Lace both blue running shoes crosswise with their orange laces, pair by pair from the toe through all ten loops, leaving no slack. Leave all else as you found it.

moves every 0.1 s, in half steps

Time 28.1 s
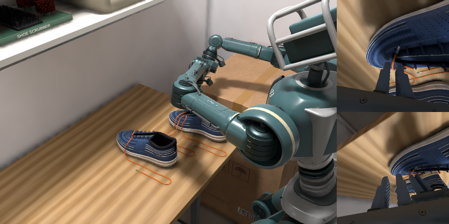C535 R526693578457579457561490421014e619660576 L513708546468594490530500405011e509645480

L494522499496500509503
L498514500
L500508500500500500495
hold
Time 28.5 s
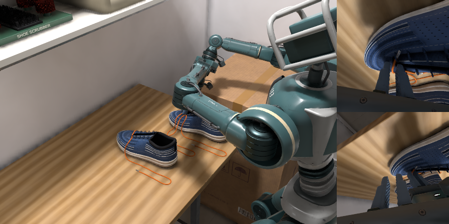C535 R526693579457579456561490421014e619660576 L512710546465593489530500405009e511646481

hold
L500500500500500500491
hold
hold
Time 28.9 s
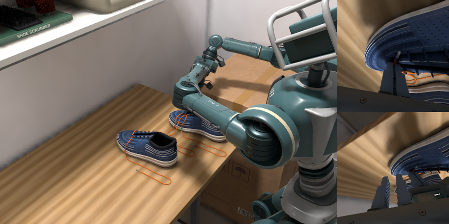C535 R526693579457579456561490421014e619660576 L512710546465593489530500405002e511646481

L504498501500494500500
L508494499500490500500
L514494503501492494500
L517496505504494491500
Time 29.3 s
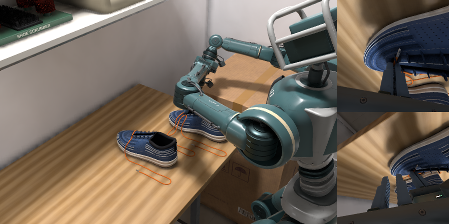C535 R526693579457579456561490421014e619660576 L514709547468594487535499406002e511646482

L514498503
L504500501500498498510
L500500500500500498507
L500498500
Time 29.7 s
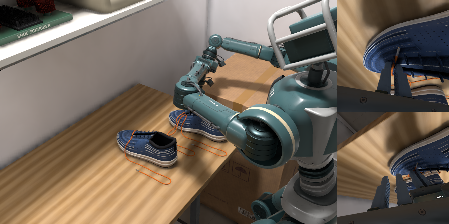C535 R526693579457579456561490421014e619660576 L515709547470595488536500407008e511647482

L500490500
L498484500500502500500
L492486499500508500500
L486490497500512498503
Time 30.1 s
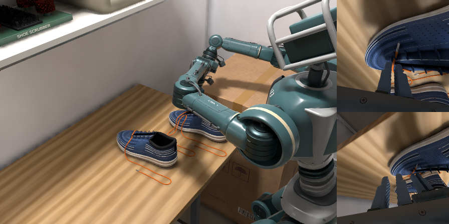C535 R526693579457579456561490421014e619660576 L514707547470595489532500405008e510645481

L490494498500510498500
hold
hold
hold
hold
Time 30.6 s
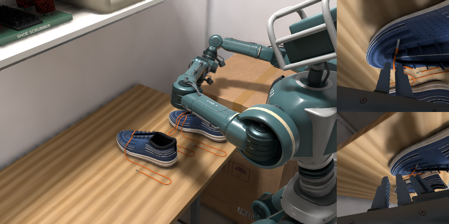C535 R526693579457579456561490421014e619660576 L513706547471595490529499404011e509645480

L499484492501524496519e481480482
L499468482499550494500
L498464469498572491500
L501472464496586489500
